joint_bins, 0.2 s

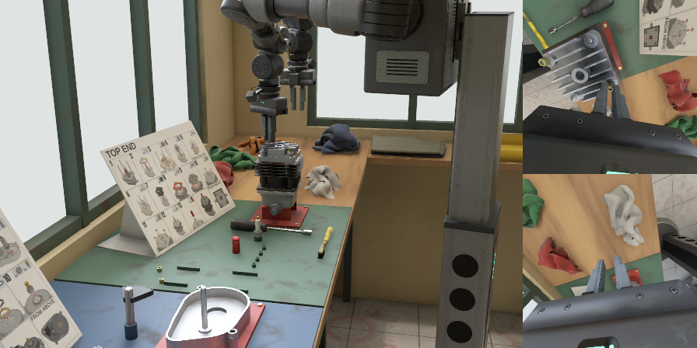R joints 102 41 -118 109 -69 3 62, 490 -310 1083, 0 0 -100, -100 -7 0, 18. L joints 96 -10 -118 85 -62 9 73, 471 -41 1037, -1 0 -100, 92 -39 -1, 9. Torso joints 915. Base. Camera -261 1545 1435, 41 -87 -28, -90 -43 -1

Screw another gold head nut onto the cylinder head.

128 128 128 128 128 128 128 41 136 124 114 131 145 135 53 16 128 128 128 128
